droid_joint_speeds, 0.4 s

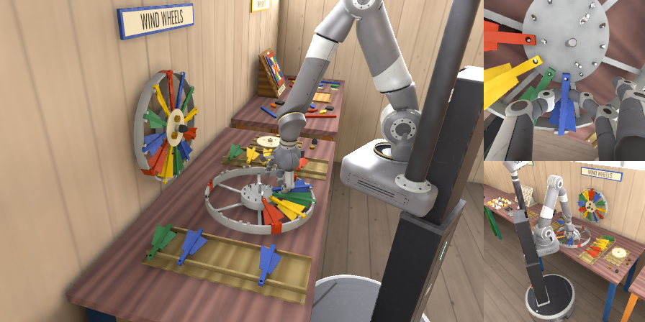R joints -26 22 10 140 -36 22 89, 360 178 864, 8 -7 -99, 86 -51 10, 12, tips 0 -18 176, 30 95 176, 0 17 178, -30 94 176. Torso joints 770. Base. Camera -291 1059 1520, 63 -63 -46, -70 -71 2

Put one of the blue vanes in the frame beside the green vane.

[0.00, 0.00, 0.00, -0.01, 0.00, 0.01, -0.01, 0.89, 0.000, -0.004, -0.002, 0.000, 0.006, -0.003, 0.000, 0.006, -0.001, 0.000, 0.006, -0.003, 0.000, 0.000, 0.000, 0.000]
